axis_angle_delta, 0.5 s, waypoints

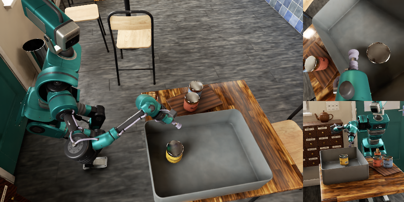R 560 -394 170, 72 -30 -62, -47 -87 -12, 40. Camera 384 -833 915, 8 62 -78, 99 -15 -2

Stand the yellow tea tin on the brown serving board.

position: -3.2 -3.6 -3.2; rotation: 0.34 0.94 -0.02 22.1
